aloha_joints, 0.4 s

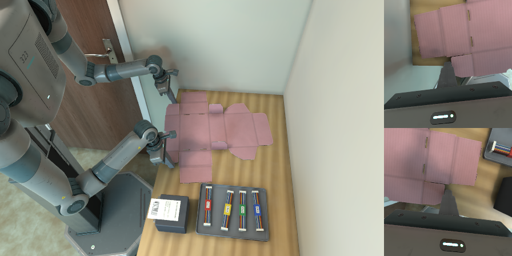R joints 0 2 -35 108 -9 -95 39, 432 -47 796, 26 -2 -97, -10 -100 0, 0. L joints -5 20 -3 109 19 -87 3, 469 339 797, 26 -2 -97, -10 -100 0, 0. Torso joints 897. Base. Camera 513 -639 1794, 3 62 -78, 99 -11 -5
[-0.088, 0.352, -0.044, 1.904, 0.336, -1.517, 0.058, 0.00, -0.009, 0.033, -0.616, 1.884, -0.149, -1.654, 0.688, 0.00, 0.897, 0.000, 0.000, 0.000]

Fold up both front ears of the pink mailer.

[-0.087, 0.343, -0.053, 1.910, 0.324, -1.522, 0.066, 0.00, 0.002, 0.023, -0.622, 1.872, -0.150, -1.657, 0.684, 0.00, 0.897, 0.000, 0.000, 0.000]
